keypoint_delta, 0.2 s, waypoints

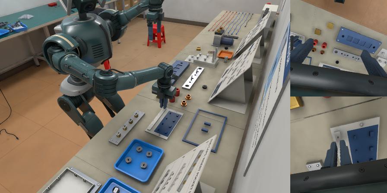R 71 679 819, -1 100 1, 86 1 -51, 8. L 40 403 1092, 0 100 0, 39 0 92, 110. Base. Camera 725, -2 60 80, 100 3 0

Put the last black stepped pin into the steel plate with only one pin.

R502507501498500503506500498 L500500500
